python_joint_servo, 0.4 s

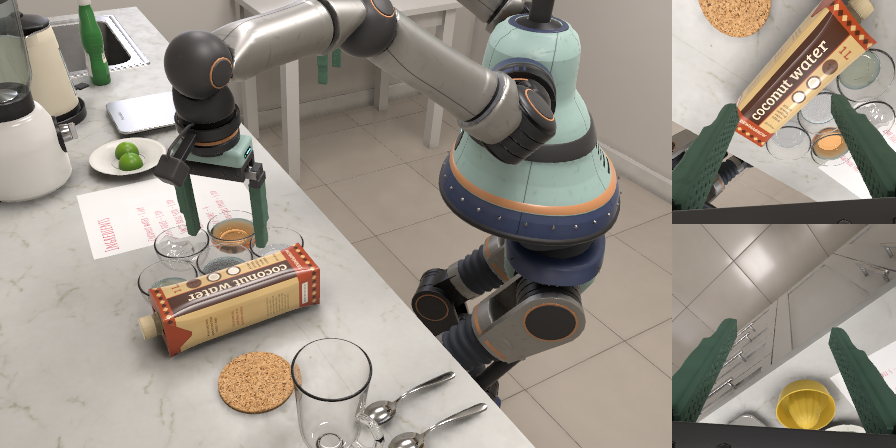R joints 120 4 -93 74 -61 97 -108, 410 30 182, 0 0 -100, 0 100 0, 80. L joints 127 17 100 57 51 99 21, 377 577 180, 1 -11 -99, 100 4 0, 80. Torso joints 298. Camera 76 1139 643, 22 -78 -58, -96 -29 2
right.servo_j([2.099, 0.066, -1.615, 1.298, -1.059, 1.701, -1.888])
right.gripper.move(0.080)
left.servo_j([2.220, 0.301, 1.751, 0.989, 0.896, 1.728, 0.364])
left.gripper.move(0.080)
torso.move(0.298)

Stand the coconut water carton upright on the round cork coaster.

left.servo_j([2.102, 0.394, 1.893, 0.747, 0.860, 1.753, -0.029])
